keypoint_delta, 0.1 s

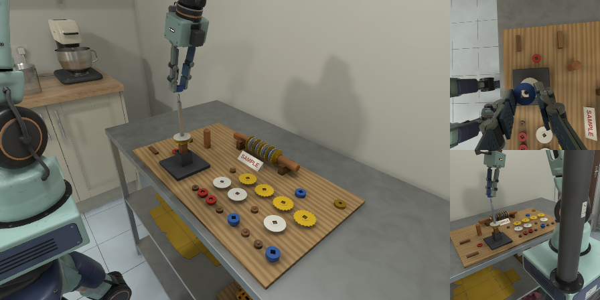R -133 206 739, -24 95 20, 64 0 77, 30. Base. Camera 510, 0 50 86, 100 -1 0

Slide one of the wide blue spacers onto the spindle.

R498511499509500510499500494 B500500500
